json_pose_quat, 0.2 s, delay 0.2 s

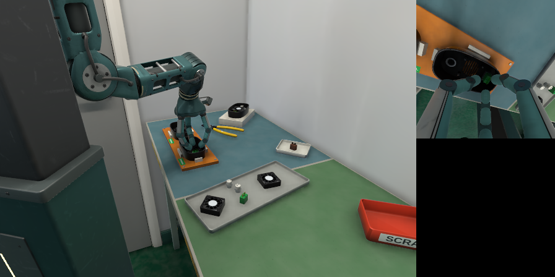R 332 -120 860, -13 -9 -99, -82 -54 16, 26, tips 0 -20 153, 19 11 153, -19 11 152. Base. Camera -333 -347 1210, 87 23 -43, 24 -97 -4
{"arm": {"position": [0.332, -0.120, 0.860], "rotation": [0.072, 0.878, -0.473, -0.037], "gripper": 0.026, "thumb": [0.000, -0.020, 0.153], "index": [0.019, 0.011, 0.153], "middle": [-0.019, 0.011, 0.152]}, "base": [0.000, 0.000, 0.000]}

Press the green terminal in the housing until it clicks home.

{"arm": {"position": [0.323, -0.126, 0.861], "rotation": [0.003, 0.879, -0.478, -0.003], "gripper": 0.016, "thumb": [0.000, -0.017, 0.151], "index": [0.015, 0.009, 0.151], "middle": [-0.015, 0.009, 0.151]}}
